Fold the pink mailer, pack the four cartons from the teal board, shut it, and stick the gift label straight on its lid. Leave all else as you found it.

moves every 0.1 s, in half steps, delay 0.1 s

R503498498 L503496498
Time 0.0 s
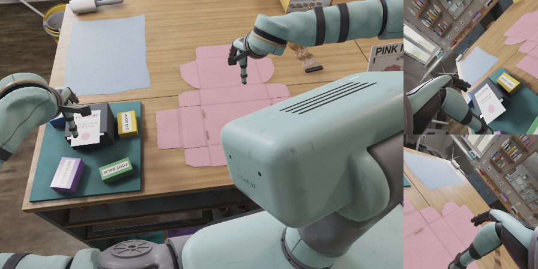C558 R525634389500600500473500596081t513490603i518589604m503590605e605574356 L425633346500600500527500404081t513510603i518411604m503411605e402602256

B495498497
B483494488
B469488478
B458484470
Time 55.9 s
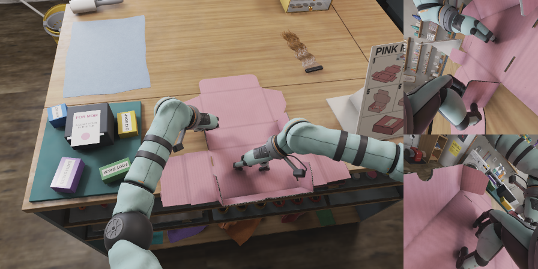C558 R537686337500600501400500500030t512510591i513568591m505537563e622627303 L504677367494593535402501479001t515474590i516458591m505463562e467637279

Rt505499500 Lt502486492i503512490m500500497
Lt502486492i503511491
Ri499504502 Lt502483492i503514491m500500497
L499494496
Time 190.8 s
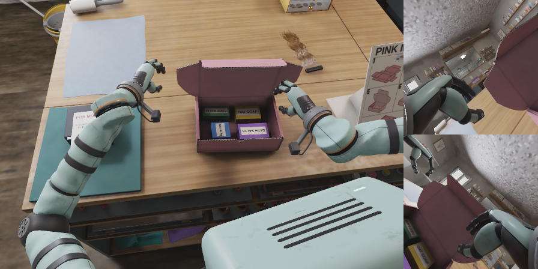C558 R554641367475577559470436571030t513518604i518561605m503561605e638592305 L472639382530577556489561422030t513482604i518440605m504440605e419651283

R591510538512480506500 L500514500514504505500
R584512546512480506500 L501514502512504506500
R562512550511480507500 L501514502512504506500
R539514553509482505500 L500514500514504505500
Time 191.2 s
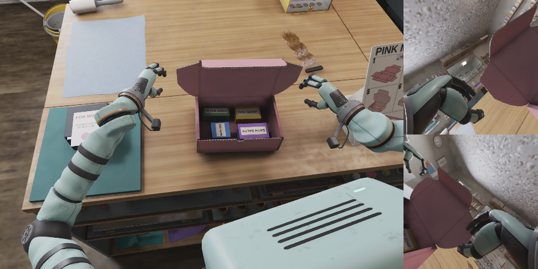C558 R573643376462570561464429560030t513518604i518561605m503561605e650599292 L472642382529572562484568429030t513482604i518440605m504440605e419655281

R516514556507488502500 L500514500514504505500
R496510554507492502500e487552538 L502512499512504503500e505508496
R488502543e489558529 L502510499508502501500e506512495
R489500531503498500500e492560519 L500504497506502501500e506510498
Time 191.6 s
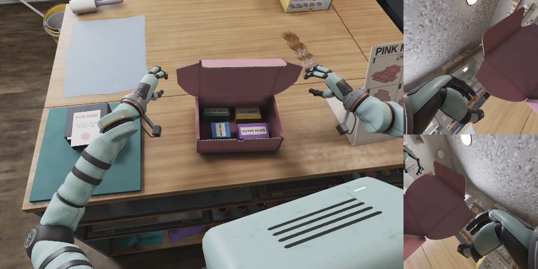C558 R578647388454566560460425552030t513518604i518561605m503561605e649608297 L473646383529567568479574436030t513482604i518440605m504440605e420658279

R490500526503498500500e494568512 L500502497504502502500
R480498526503496500500e485598517 L500502497504502502500
R479498529e473644508 L502504499504502502500
R506500521502502503500e472638497 L500504500504500502500
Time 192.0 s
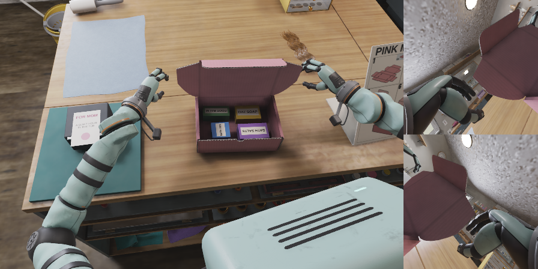C558 R574648395453565559459424550030t513518604i518561605m503561605e648624300 L473647383529565570477576439030t513482604i518440605m504440605e420660278

R519498508502504503500e485572491
hold
hold
R496494495
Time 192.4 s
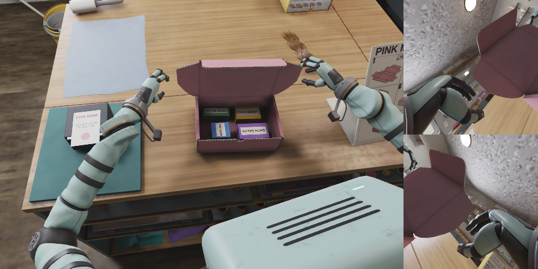C558 R576648399453565560460424551030t513518604i518561605m503561605e645642299 L473648384528564571476577440030t513482604i518440605m504440605e421661278

R487490493503498500500e502476506 L501498507500504500500
R491490489503502500500e514426512 L503498523500508500500
R511496489500512500500e518408506 L505496526500510500500
R516500488498514501500e513430500 L510496520499510498500
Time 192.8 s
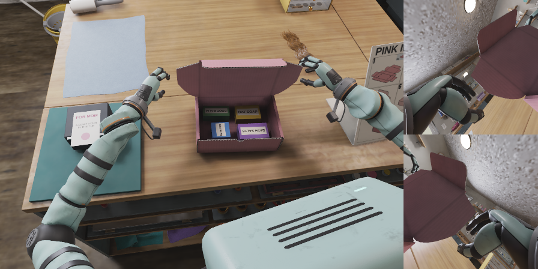C558 R575647398452563561460423549030t513518604i518561605m503561605e646634300 L473648386530564571474577441030t513482604i518440605m504440605e420657280

R502498486498510501500e504456502 L516496508
R483496485e496472508 L523496494500502500500
R477496477 L525496480
R486498465 L517500466
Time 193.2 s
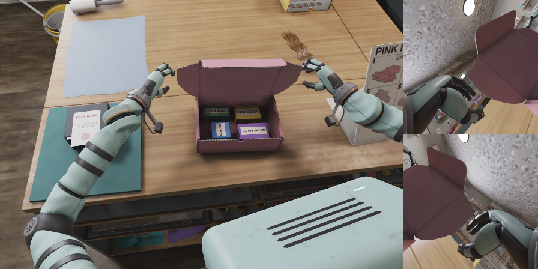C558 R575648395457564564465423553030t513518604i518561605m503561605e648622300 L477648389534564569472577442030t513482604i518440605m504440605e420654283

R491500459 L509502460
R492502461 L510502461
R488504466 L513504465i500499500
R487502470 L514504469
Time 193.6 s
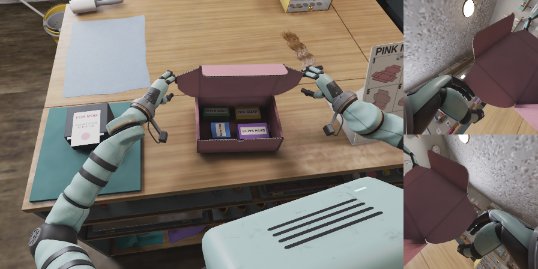C558 R574649388457564564465423553030t513518604i517560605m503561605e650619297 L480649382534564569472577442030t513482604i517440605m504440605e421660279

R481502469 L518502471
R477502470 L523502472
R474504470 L526504472
R471504472 L529504475i501499501
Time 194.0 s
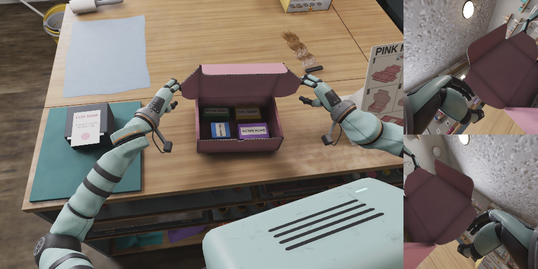C558 R571649381457563564465423553030t513518604i517561605m503561605e651618295 L484649375534564569472577442030t513482604i517439605m504440605e423665275

R467496475 L530496477
R469484476i501500500 L531484478i502500500
R468480479i501501501e491482515 L532480483
R469486486e489490519 L529486488
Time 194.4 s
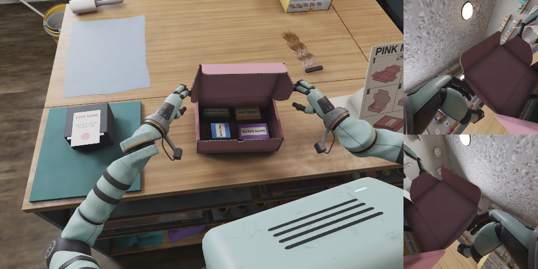C558 R565649376457564564465423553030t513518604i517560605m503561605e651617296 L490649371534564569472577442030t513482604i518439606m504440605e427669275

R473492491i501502501e488506517 L525494493
R479494496e491504515 L519496498
R504494502497502500500e500494503 L493496501497500500500
R541490511491504502500 L455492507490496497500i500498501
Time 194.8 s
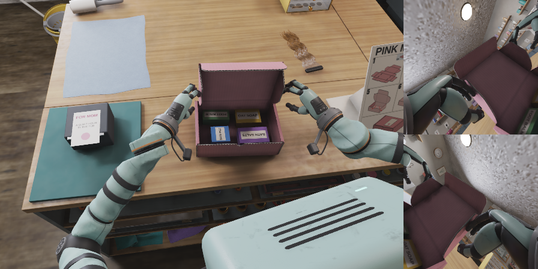C558 R560648374457564564465423553030t513518604i518559606m503561605e648616299 L496648370534564569472577442030t513482604i519440605m504440605e431671277

R564484521485506504500i500502500 L430484514485492494500
R574480526482508504500 L421480519484492492500i499499500
R557478527481508502500i500500499 L440478521482492496500
R523476526480508500500i499499499 L474474525479492499500i499501500
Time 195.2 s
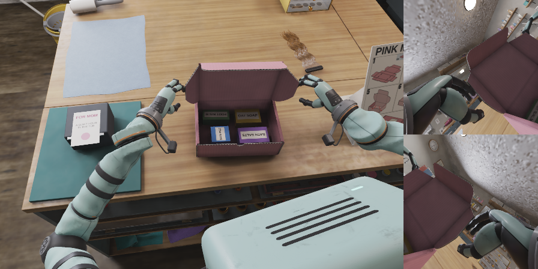C558 R572646379458569559469428562031t513518604i518562606m503561605e652611293 L483646373534569564478572434031t513482604i518438606m504440605e423665277

R495472529476508498500 L501472530476494498500i500501500
R483468536475506497500 L514468537474494500500
R472464539475506497500 L520464542476494501500
R465462543475506497500e441430551 L529462546476494501500
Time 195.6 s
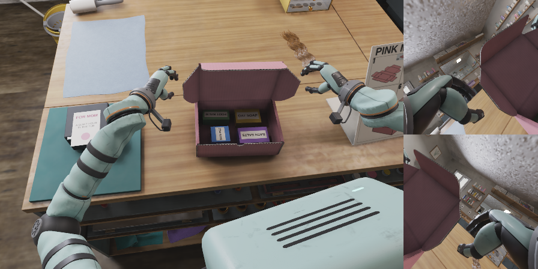C558 R573641386462579548471440575030t513518604i518561605m503561605e648602297 L481641380532579552482559421030t513482604i518439606m504440605e423654286

R470466533480504498500e444436542 L526468536480496500500
R485478514e469464519 L512482516
Re489492509
R498494497
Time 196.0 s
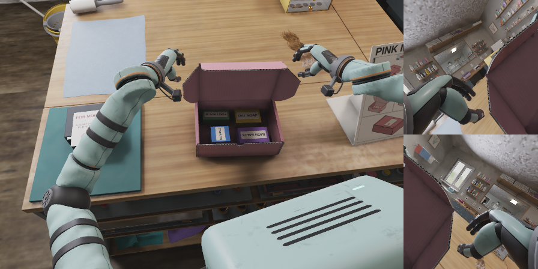C558 R568635393464585538473452583030t513518604i517561605m503561605e638590304 L485636387530586541485547413030t513482604i518440606m504440605e429645297

hold
hold
L499496498
R498496497
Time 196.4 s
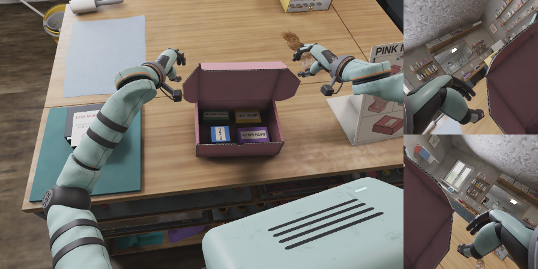C558 R568635393464585538473452583030t513518604i517561605m503561605e638590304 L485635387530586542485548413030t513482604i518440606m504440605e430645296

R496496495
hold
hold
hold
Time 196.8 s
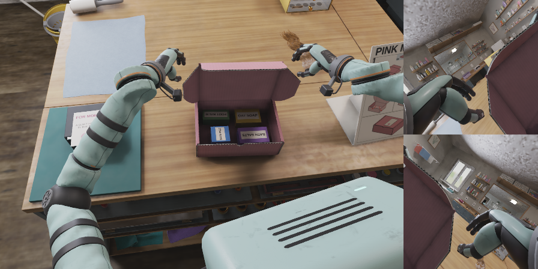C558 R567635393464585538473452583030t513518604i517561605m503561605e638590304 L485635387530586542485548414030t513482604i518440606m504440605e429644296

R482498496498500504500 L518498496499502496500
R462496494499498508500 L536498497501504492500
R458496492500496510500 L538496496503506490500
R464498490500496510500 L535496493500506490500
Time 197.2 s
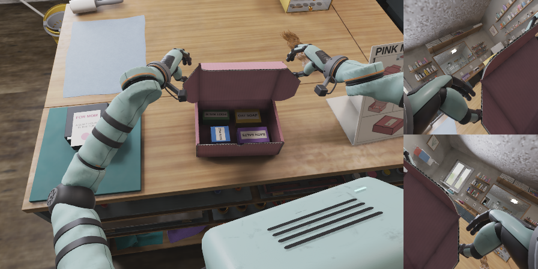C558 R562635392461584537474451583030t513518604i517561605m503561605e637591306 L490635387534584542485549414030t513482604i518440606m504440605e431645297

R470498488500498510500 L531498491500506490500
R475496484500498510500 L525498490501506492500
R478496482499496508500 L519496488501504492500
R486500478501496507500 L512498483501504492500
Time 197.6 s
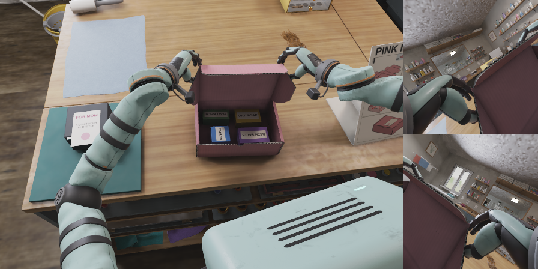C558 R556635389454581536476450583030t510518604i517561605m503561605e637594308 L497635386542582540484550415031t510483604i518440606m504440605e434647298

R489508463504498505500 L508506465505504493500
R492516445508500501500t507500501 L507514447509502498500t506498500
R494522434511500501500t508500501 L506522437512500499500
R494526434512500503500t509499501 L507528434512500499500t508498501
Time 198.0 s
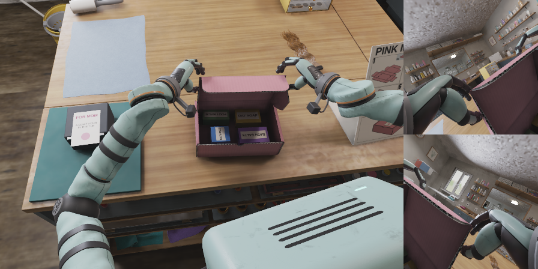C558 R555638381452579539476446581029t507519604i517561605m503561605e641599305 L499637378544578543484554418031t508483604i518440606m504440605e432652294

R495524448511500501500t510499501 L504524446510500500500t509498501
R494520464508500501500t511498501 L503520465510500500500t510499501
R495520474508500501500t511498501e504518499 L503518475509500498500
R496518478508498501500t512498500 L504518476509500498500t510499500
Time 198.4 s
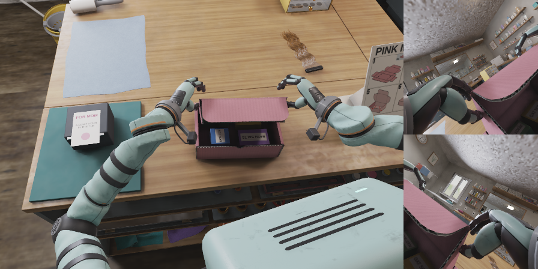C558 R555642371452575545477439576030t509519604i517561605m503561605e646605301 L499643368544575550484561422030t510482605i518440606m504440605e430661286

R496518478508498501500 L504518479510500500500t510498500
R496518478510500503500t511499500 L502518480508500501500t510498500
R496520478510500503500t511500500 L504518479509500498500t510499500
R494522479508500501500 L504522479509500498500
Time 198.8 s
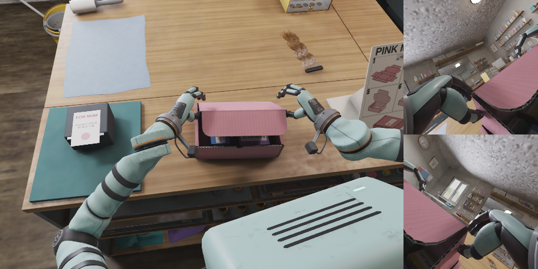C558 R556647367451571550477434571031t512518604i517561605m503561605e647609300 L499647365544572554484566427030t512482605i518440606m504440605e430667280

R495526481508500501500 L504524479510500500500
R495528481510500500500 L504526482510500500500
R495528481508500501500 L505528483509500498500
R496526485507500502500t508500501 L503528485507500499500
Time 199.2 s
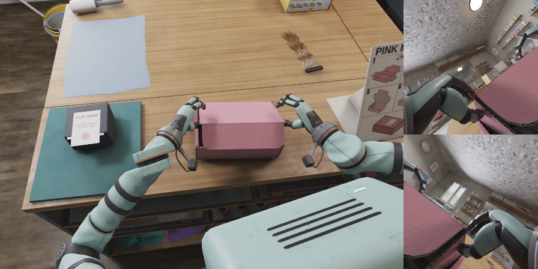C558 R556652364451568555477429566030t514518604i517561605m503561605e648615299 L499652361544568559483571432029t513481604i518440606m504440605e431673273

R497528490498500501500 L503526490500500500500t509500500
R497528492490500500500 L502526493492500499500
R496524495487500500500 L501524494486500498500
R500518497487500500500t506499500 L498518497486500498500
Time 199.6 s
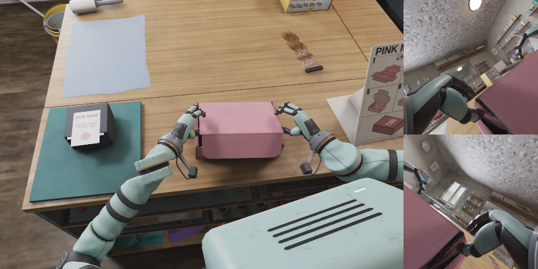C558 R556658362451569553477431568029t515519605i517561605m503561605e648619299 L500658359544569558483570430030t515482605i518440606m504440605e431676269

R512508499e503486498 L486506498492500499500t505500500
R524498499497500500500t502498500 L473498498t503500500
R533492500t500498500 L468492497t501501500
R533486500497502500500t497499500 L466488499t499501500
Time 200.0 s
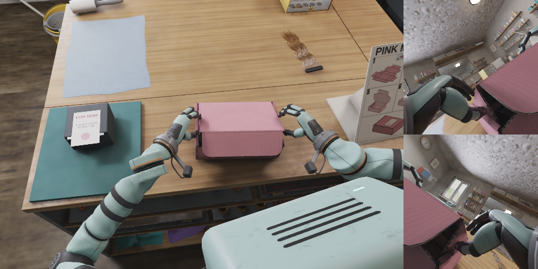C558 R560660362450571550476434571030t519518605i517561605m503561605e649616298 L496660359544571554484566427030t519481605i518439606m504440605e428675268

R521472501491506495500t494500500 L473484501494498499500t495501500
R510458500483512488500 L482480506490496497500t494500500
R503442495479516486500 L487478510488496497500t495500500
R501432492476518486500 L487474513485498497500t497500500
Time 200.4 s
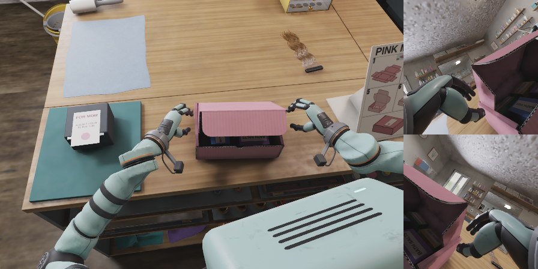C558 R564653363458578546478442578031t514517605i517561605m503561605e651609295 L491657360544573551486562423030t515482605i518439606m504440605e423671269

R501432492475518484500 L490470516483498495500
R498438491475516484500 L492468519483496495500
R493448491479512486500 L492468522485496497500
R485458491484510490500e474468523 L491470525485496497500
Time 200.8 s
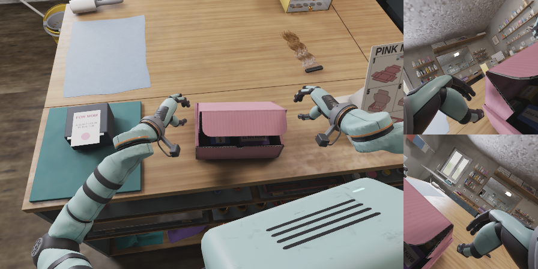C558 R564640361473589536483459589031t513517605i517561605m503561605e648598295 L489651364546578543490553416030t513482604i518439606m504440605e422664276

R474464493487510490500e466470534 L493474526482496496500
R461464492489510489500e456470545 L494476528482496496500
R448466492489510489500 L495482529482496496500
R438466495489510489500 L497488532482496496500
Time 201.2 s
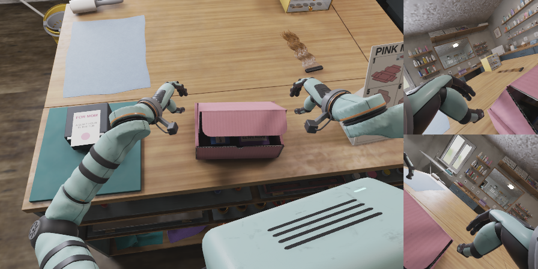C558 R558633359483594528486469594031t513517605i517561605m503561605e642591301 L487646370548581534494541409030t513482604i518439606m504440605e422656283

R428468495490508490500 L500496536478494497500
R419472494490508490500 L505500539473492498500
R411476496490510490500 L511500547470492498500
R411482496491508492500 L514500550470492498500
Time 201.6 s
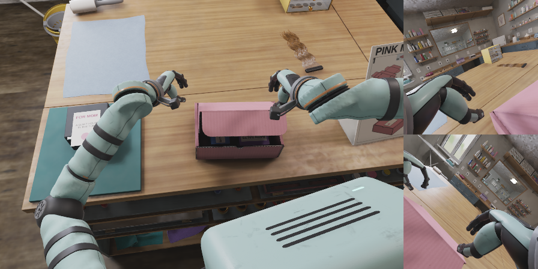C558 R542627358492597521491478597031t513517605i517561605m503561605e625583312 L488647379549585520499523403030t513482604i518439606m504440605e426649292

R445488495 L511498530
R483494495 L506496508496498501500
R501496494
hold
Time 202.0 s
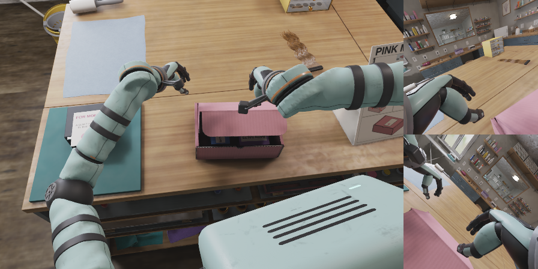C558 R532625358496598518493481598031t513517605i517561605m503561605e610578317 L489647385549586511502512401030t513482604i518439606m504440605e431643299

hold
hold
R500498500 L499498498
hold
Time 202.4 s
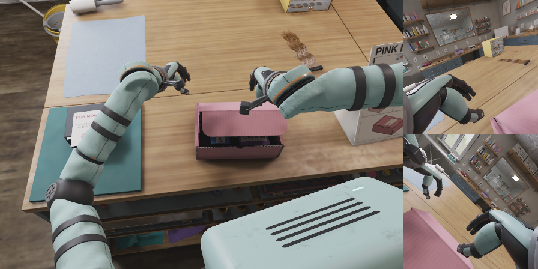C558 R532626358495598518493481598031t513517605i517561605m503561605e610578317 L489647385549586512502512401030t513482604i518439606m504440605e431643299

R502496499
hold
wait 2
R453494499496504495500 L511500527486496498500
R414492497494508492500 L518502549473494498500
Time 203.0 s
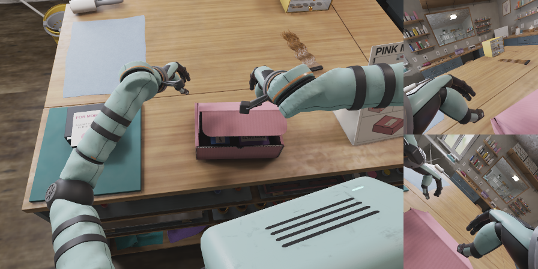C558 R531625358496598518493482598031t513517605i517561605m503561605e611579317 L489647385549586511502511401030t513482604i518439606m504440605e431643299

R435496498 L513500536482496499500
R476498496
hold
L503494495
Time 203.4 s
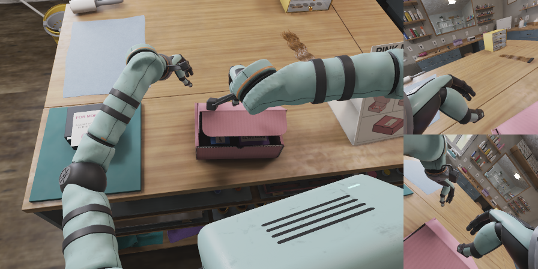C558 R520625358500599516496484599031t513517605i517561605m503561605e596576320 L491648392550586502505500400030t513482604i518439606m504440605e439637305

hold
hold
hold
L502498499
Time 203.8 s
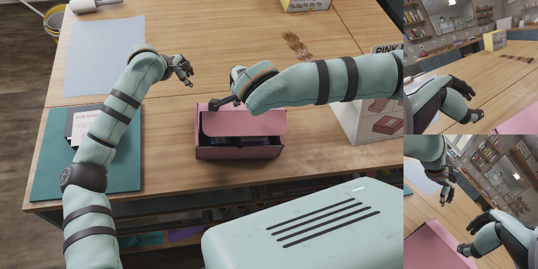C558 R520625357500599516495484599031t513517605i517561605m503561605e596576320 L492648392550587503505500400030t513482604i518439606m504440605e439637305

hold
hold
hold
hold
R502504499494500499500t499495499i500506500m500506500 L525518503
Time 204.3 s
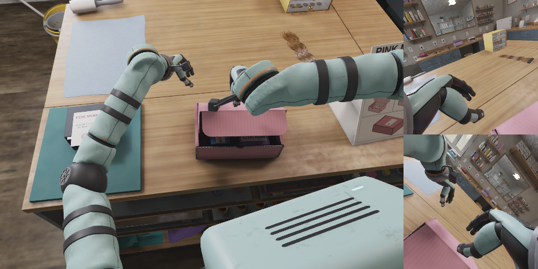C558 R520625357500599516495484599031t513517605i517561605m503561605e596576320 L492648392550587503505500400030t513482604i518439606m504440605e439637305

R502512499492500499500t499489499i500511500m500511500 L550536509
R500516497493500501500 L557542511
R501520494493500501500t500493500 L552542508
R499522493493500501500 L540540502500500500500
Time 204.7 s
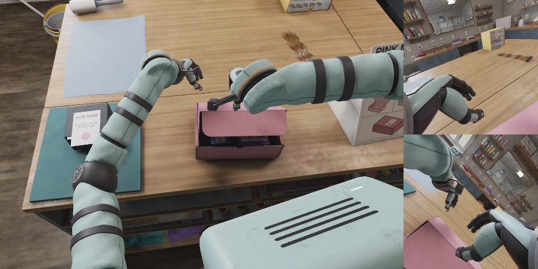C558 R520628357500599512495489599047t512510604i517569605m503570605e596577321 L500655394550587502505500400030t513482604i518439606m504440605e445639307

R500524490496500501500 L530540499
R500526490496500501500 L522542496
R500530490496500501500 L517544489
R500532490496500501500 L513538487
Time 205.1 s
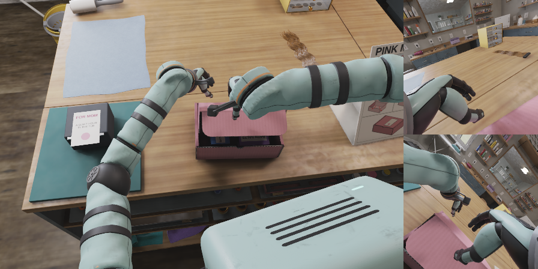C558 R520634356500600507495493600052t513507604i517571605m503572605e595579322 L507664395550587502505500400030t513482604i518439606m504440605e450644307

R500532487 L509528488
R501534482510502500500 L505514491
R500536477523502500500 Lt499502500
R500536474530500499500
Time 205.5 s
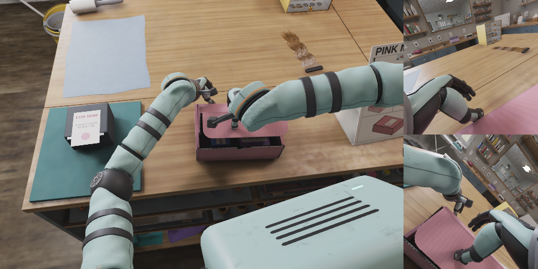C558 R520642353500600508496492600052t513507604i517571605m503572605e595582323 L509671393550587502505500400028t513480604i518439606m504440605e451648306

R500534477533500500500 Lt499503500
R500526487530500499500
R499518498526500500500 L500498497
R499512506524500502500 Lt499504501
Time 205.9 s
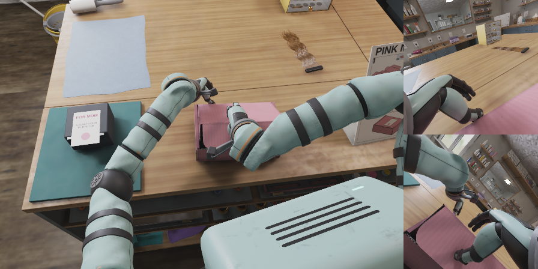C558 R520649350499595531496469595052t512507604i517571605m503572605e589583324 L509671393550587502505500400028t513480604i518439606m504440605e451648306

R500510510521500501500
R501508512513500500500 Lt499504501
R501508514t501502500
R501508517499500498500 Lt500504500
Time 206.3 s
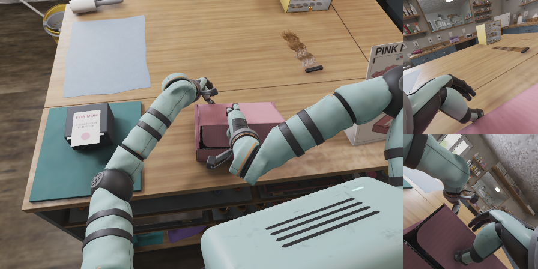C558 R520651353498590544496456590053t512506604i517571605m503572605e586586326 L509671393550587502505500400029t513481605i518439606m504440605e451648306

R501508517497500500500
R501508512497500500500t501503501 Lt500504499
R502508509
R500510503t501504501
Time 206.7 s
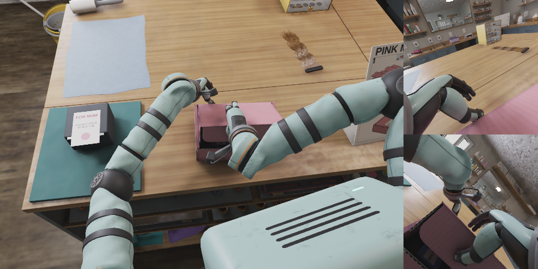C558 R520653356498591542496458591054t513505604i517571605m503572605e587588327 L509671393550587502505499400029t513481605i518439606m504440605e451648306

R500514497t501506500 Lt499505500
R501514494
R501514494t500506500
R501512494496500501500 Lt499506501
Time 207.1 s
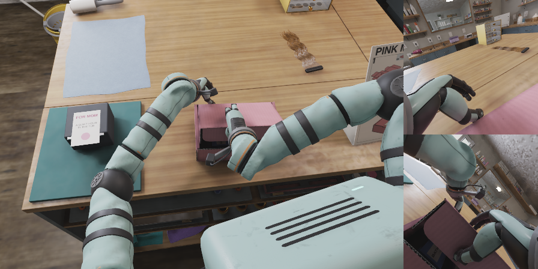C558 R520657356499591542496458591053t513506605i517571605m503572605e586590327 L509671393550587502505499400029t513481604i518439606m504440605e451648306

R501512494490500500500t500505500
R501512494484500500500m500499501
R502510496483500501500i500499501e504502499 Lt499506500
R500506497488500501500i500497501e504498499
